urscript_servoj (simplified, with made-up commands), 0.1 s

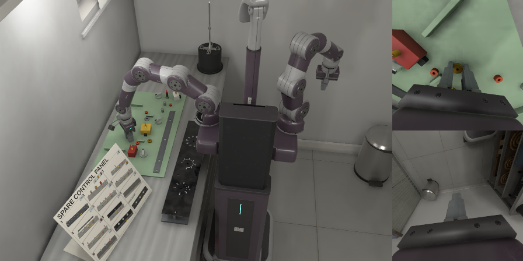R joints 38 -19 23 123 10 44 -45, 286 -330 1139, 20 0 -98, 0 100 0, 0. L joints 84 54 17 85 0 23 -133, 105 620 842, 0 1 -100, 75 66 0, 23. Torso joints 765. Base. Camera -1288 -28 2309, 71 14 -69, 17 -98 -3
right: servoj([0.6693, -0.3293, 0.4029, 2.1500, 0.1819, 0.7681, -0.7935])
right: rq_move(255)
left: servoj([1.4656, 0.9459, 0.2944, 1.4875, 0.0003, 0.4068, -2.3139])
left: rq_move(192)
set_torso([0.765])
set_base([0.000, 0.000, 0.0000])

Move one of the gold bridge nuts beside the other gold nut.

left: servoj([1.4649, 0.9375, 0.2940, 1.4929, -0.0009, 0.4095, -2.3125])
left: rq_move(210)
set_base([0.000, 0.000, 0.0004])
